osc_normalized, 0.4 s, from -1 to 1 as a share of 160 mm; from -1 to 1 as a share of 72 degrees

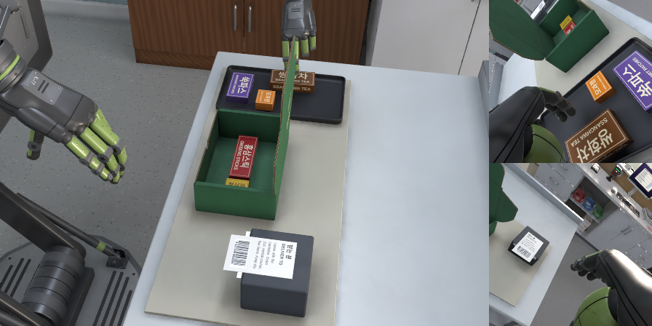R 370 -364 363, 0 0 -100, 100 0 0, 96, tips 15 -12 123, 21 106 124, 4 106 125, -13 107 122, -28 104 102. L 601 314 83, 13 1 -99, -5 100 0, 66, tips 15 -6 124, 24 -87 126, 7 -88 126, -10 -40 66, -21 -39 60. Base. Camera 676 -918 925, -11 71 -69, 99 16 1

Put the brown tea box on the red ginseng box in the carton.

[-0.003, 0.000, 0.001, 0.000, 0.000, 0.000, -1.00, 0.000, 0.000, 0.000, 0.000, 0.000, 0.000, 0.000, 0.000, 0.000, 0.000, 0.000, 0.000, 0.000, 0.000, 0.000, -0.001, -0.009, -0.123, -0.001, 0.001, -0.008, -0.39, 0.000, 0.000, 0.000, 0.000, 0.000, 0.000, 0.000, 0.000, 0.000, 0.000, 0.000, 0.000, 0.000, 0.000, 0.000, 0.000, 0.000, 0.000]
